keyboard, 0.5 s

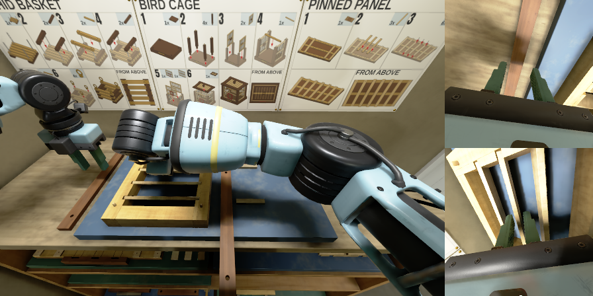R -143 334 350, 0 82 57, -1 57 -82, 18. L -357 324 317, 0 100 -1, 100 0 -1, 44. Base. Head -1 40. Camera 386, 0 64 77, 100 0 0

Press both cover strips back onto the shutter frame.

R> d1 r29 s20 q1
